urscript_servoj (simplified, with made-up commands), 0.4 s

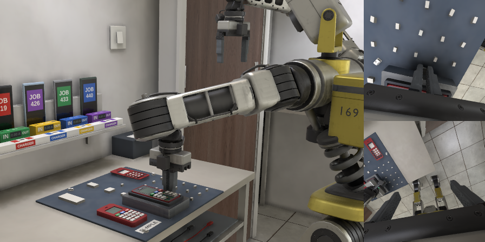R joints 134 17 -102 83 -49 98 -116, 401 -44 392, 0 0 -100, 0 -100 0, 110. L joints 62 69 -83 122 71 -80 -21, 342 278 28, 0 0 -100, -97 -26 0, 9. Torso joints 348. Base. Camera -486 1020 466, 71 -67 -20, -68 -73 2
right: servoj([2.3394, 0.2997, -1.7863, 1.4429, -0.8528, 1.7028, -2.0317])
right: rq_move(0)
left: servoj([1.0852, 1.2110, -1.4440, 2.1321, 1.2475, -1.3877, -0.3700])
left: rq_move(234)
set_torso([0.348])
set_base([0.000, 0.000, 0.0000])

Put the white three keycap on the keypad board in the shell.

left: servoj([1.1983, 1.2094, -1.3425, 2.1281, 1.3932, -1.5378, -0.3107])
left: rq_move(236)
